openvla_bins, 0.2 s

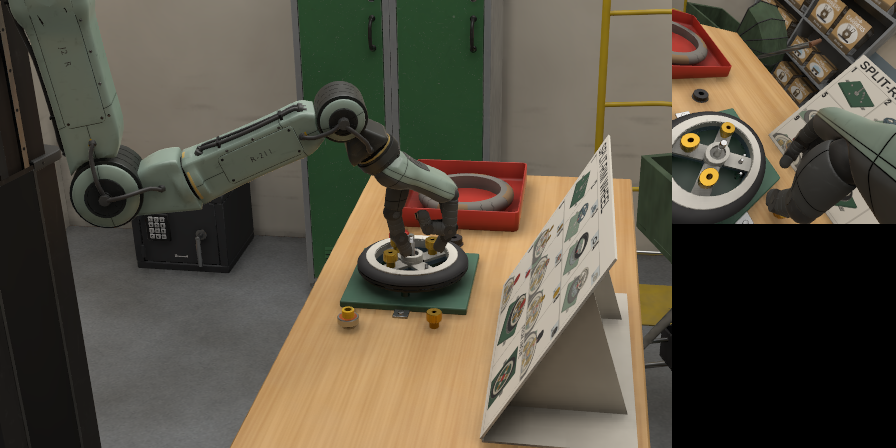R 132 30 1621, 4 91 41, 98 -12 17, 18, tips 19 30 149, 20 82 150, 8 52 90, -13 49 79. Camera 804, -5 -91 -41

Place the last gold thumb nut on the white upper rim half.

137 155 107 127 111 119 39 128 128 128 128 128 128 128 128 128 128 128 128
